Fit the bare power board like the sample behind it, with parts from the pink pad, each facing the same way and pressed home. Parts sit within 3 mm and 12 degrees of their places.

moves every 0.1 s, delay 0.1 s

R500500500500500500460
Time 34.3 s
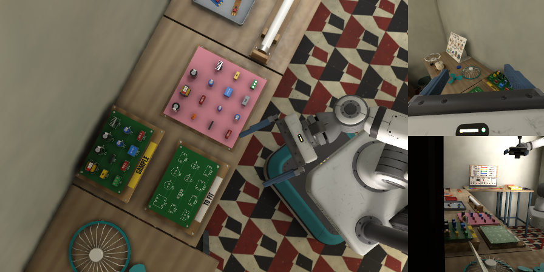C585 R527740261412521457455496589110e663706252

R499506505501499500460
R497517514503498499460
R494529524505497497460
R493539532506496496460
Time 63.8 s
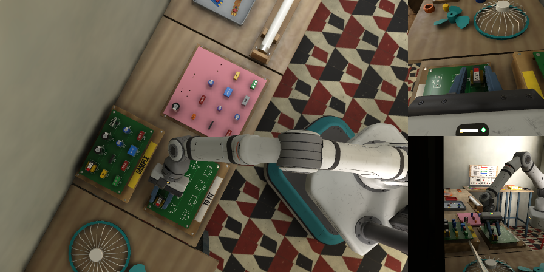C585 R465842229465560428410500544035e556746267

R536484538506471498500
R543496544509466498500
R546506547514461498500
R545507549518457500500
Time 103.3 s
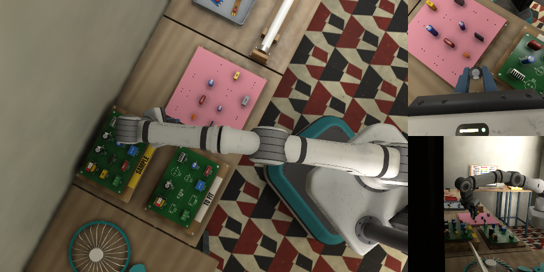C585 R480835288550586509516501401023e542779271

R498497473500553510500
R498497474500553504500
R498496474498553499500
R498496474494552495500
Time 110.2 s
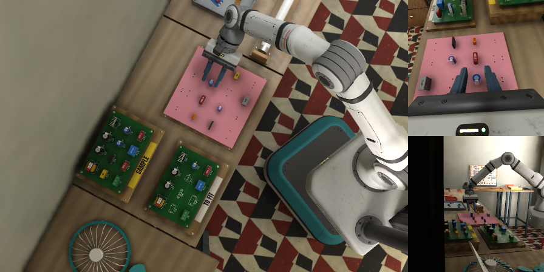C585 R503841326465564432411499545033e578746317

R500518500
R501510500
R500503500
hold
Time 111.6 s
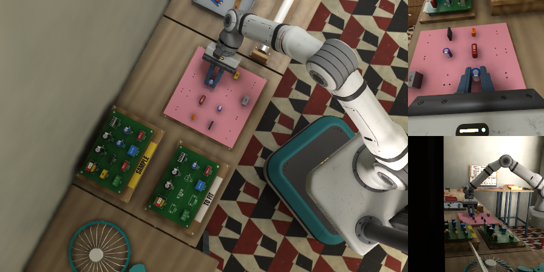C585 R503849326465564431411499545016e575750319

R498475491
R496469480
R492475465
R489486453
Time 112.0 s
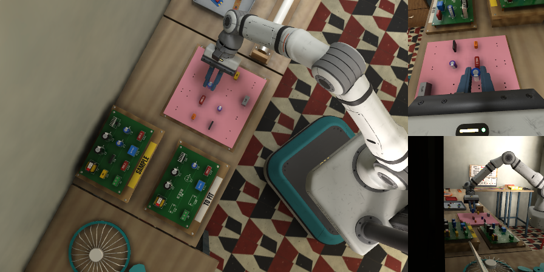C585 R502839321465564432411499545016e577744315

R487493447
R487494446
R487494446
R487494446
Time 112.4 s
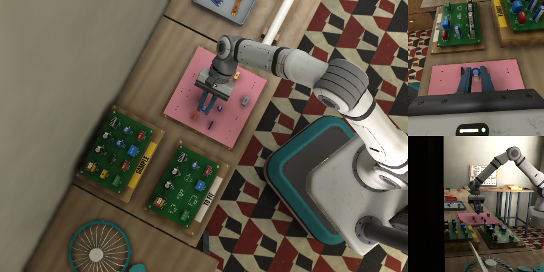C585 R498836299465564431411500545016e576737303

R487494447
R487494447
R487495446
R487494446
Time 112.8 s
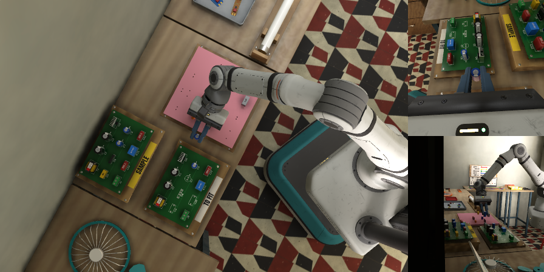C585 R493834277465564432411500545016e575732291

R487494447
R487497448
R489508454
R491520463
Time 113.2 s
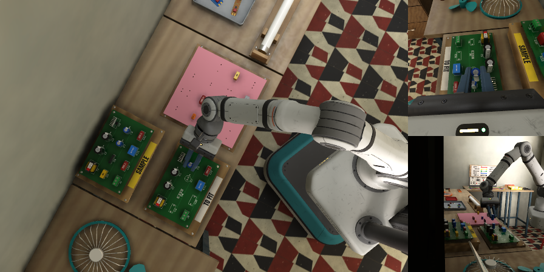C585 R488833255465564432411500545016e573730280

R495527478
R498527491
R500518499
R500509500
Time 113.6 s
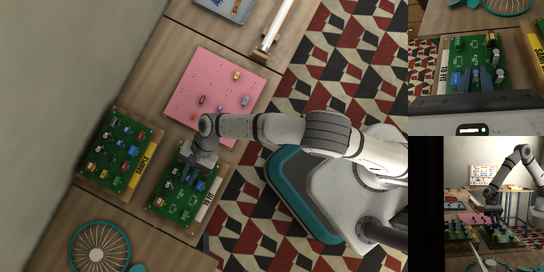C585 R486843247465564431411500545016e567734275

hold
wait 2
R500501501
R500503501
R500506500
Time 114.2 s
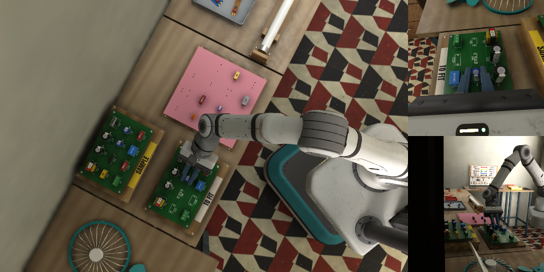C585 R486844247465564431411500545016e566736276

R500507499
R499508499
R499510498
R498512497
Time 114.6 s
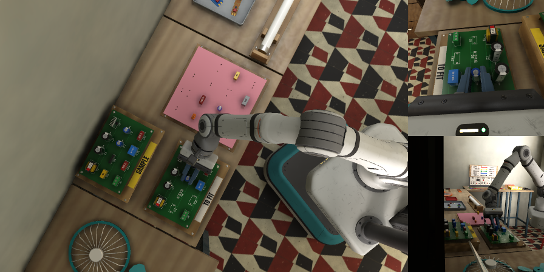C585 R486846247465564431411500545016e565737276

R498513497
R498514496
R498513496
R499509498
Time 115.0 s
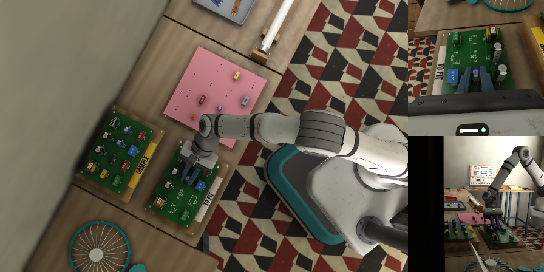C585 R486847247465564431411499545016e564738276

R500505499
R500502500
R500499500
hold
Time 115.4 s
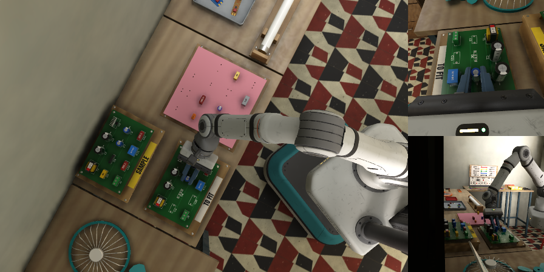C585 R486847247465564431411500545016e565737276

R500499501
hold
hold
R500499501500500500510
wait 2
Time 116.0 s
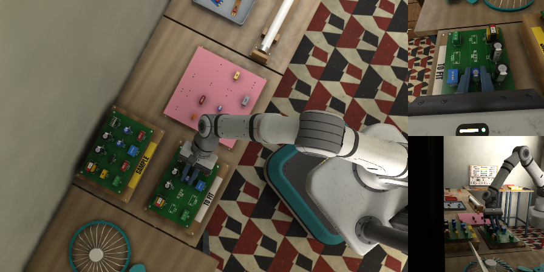C585 R486847247466564431411500545016e565737276

hold
hold
hold
R501489501
R503478505
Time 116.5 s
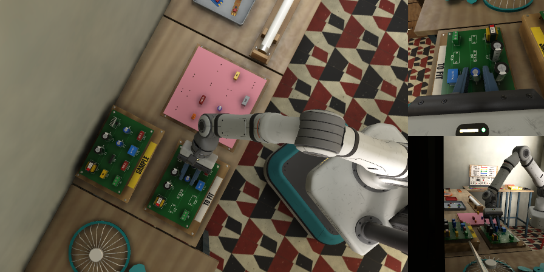C585 R486846247466564431411500545026e565737276

R509474519
R515481533500500500496
R519492544
R521500547
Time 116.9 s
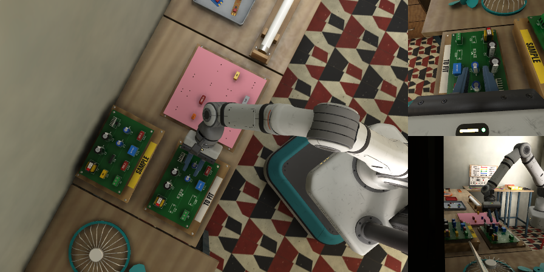C585 R490837257465564431411500545023e570732279

R522505548
R521506548
R521506548
R520507546
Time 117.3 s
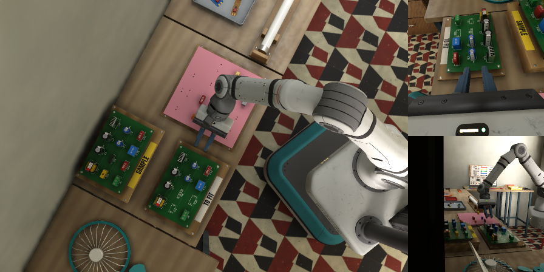C585 R498839277465564431411500545022e574732290

R517509537
R512511526
R506509513
hold
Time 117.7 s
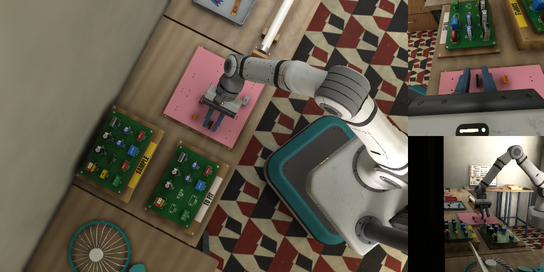C585 R504843291465564431411500545022e576734299

hold
hold
hold
R500507500
R500515500
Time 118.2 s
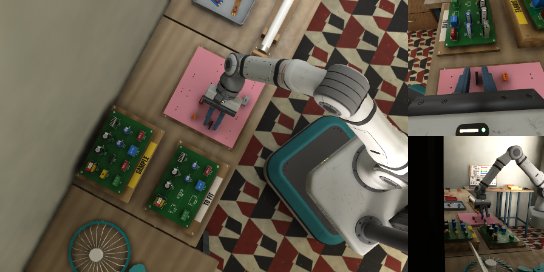C585 R504843291465564431411500545022e576735300

R499518500
R499515500
R500509499
hold
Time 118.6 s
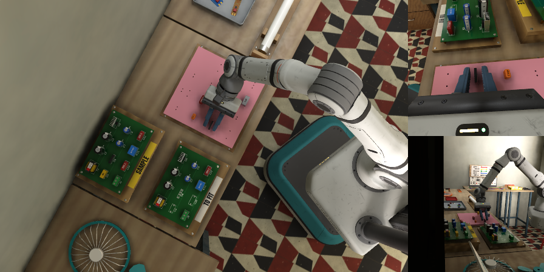C585 R504849291465564431411500545022e573738301

hold
R501499500500500500478
hold
hold
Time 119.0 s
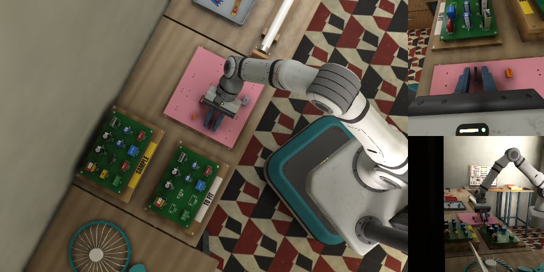C585 R504850291465564431411500545022e573739302

hold
hold
hold
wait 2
R500494500
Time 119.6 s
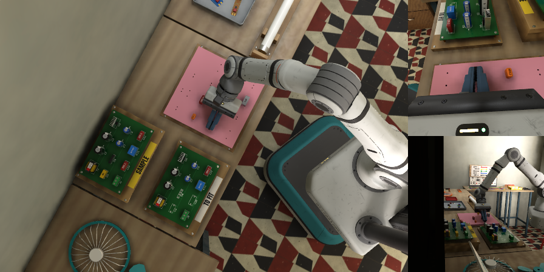C585 R504850291465564431411500545004e573739302

R499487499
R496475491
R491468481
R484473466
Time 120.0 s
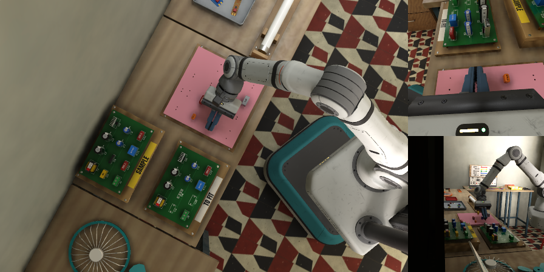C585 R503844289465564431411500545004e575736300

R479484454
R476492448
R476492447
R477492448
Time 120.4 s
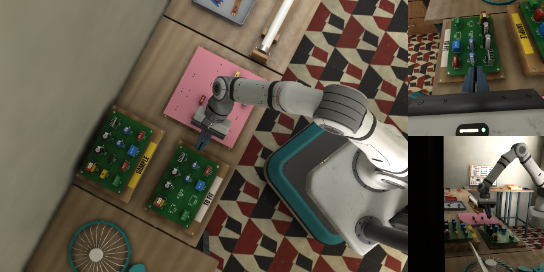C585 R495837270466564431410500545004e574731289

R476492448
R476492448
R477494449
R479505454
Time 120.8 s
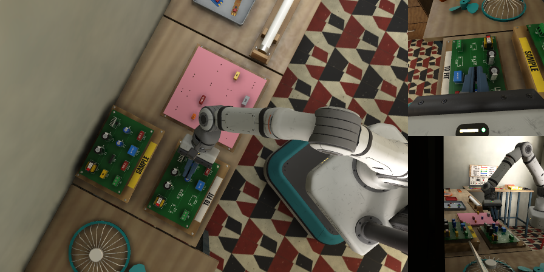C585 R487834251466564431410500545004e571731277

R483517462
R489526477
R495527490
R499519498
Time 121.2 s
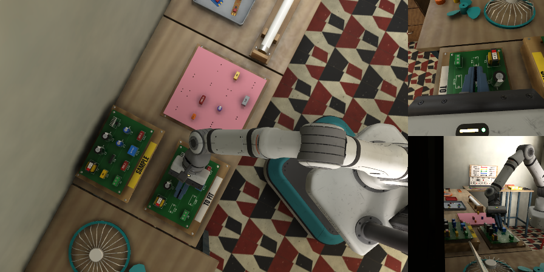C585 R480841235466564431410500545004e565735269

R500509500
hold
hold
hold
R501502501
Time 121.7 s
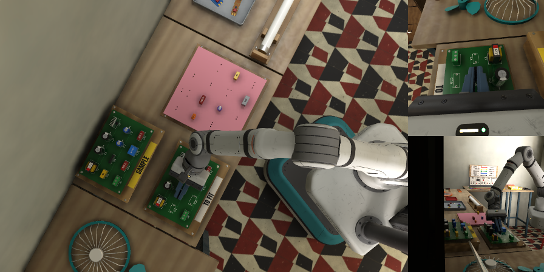C585 R480845235466564431411500545004e563738269

R501505501
R500507501
R500507500
R500507499
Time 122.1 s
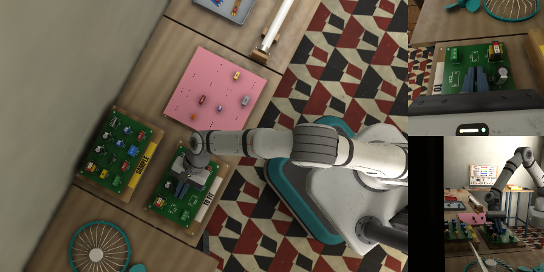C585 R480847235466564431411500545004e562739269

R499509498
R499511497501500500500
R498513496
R498514496
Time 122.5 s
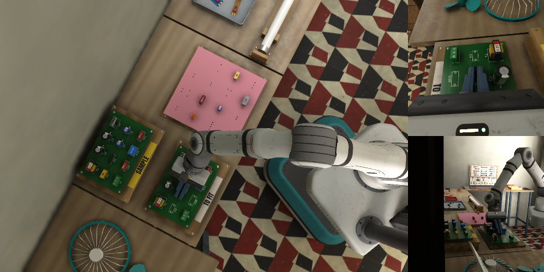C585 R480848235465564431411499545004e561740269

hold
R498509498
R499505499
R500501500
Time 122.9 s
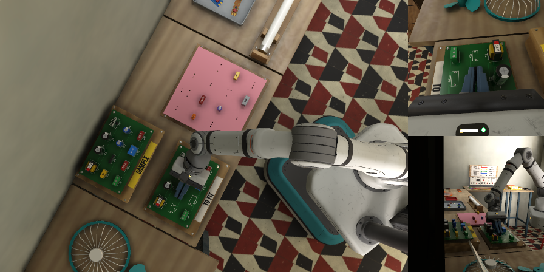C585 R480848235465564431411499545004e561740269

R500499500
R500498500
hold
hold
R500499501500500500510
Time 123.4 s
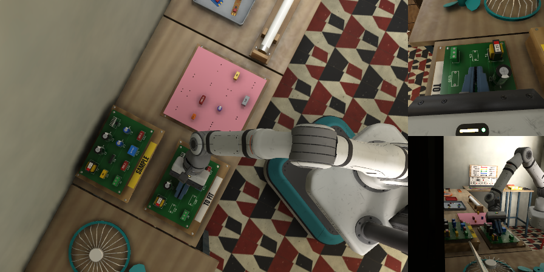C585 R480848235465564432411499545004e561740269

hold
hold
hold
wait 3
R501489501
